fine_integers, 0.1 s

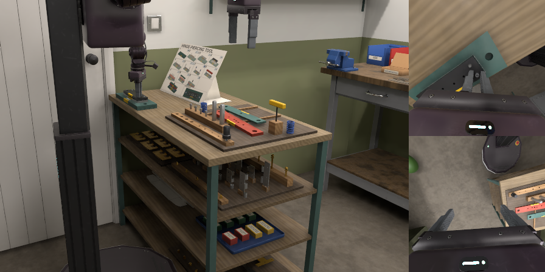R 339 -370 1236, 0 0 -100, 0 100 0, 110. L 236 573 880, 0 0 -100, -50 -87 0, 15. Base. Camera -157 -1420 1361, 33 89 -33, 94 -34 1
33884,-36985,123638,2,-31391,-7,11000,23636,57267,88022,30329,-8110,-55,1542,0,0,0

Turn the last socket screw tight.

33879,-36985,123644,1,-31394,-6,11000,23599,57306,88040,31417,-177,-37,1484,0,-1,0
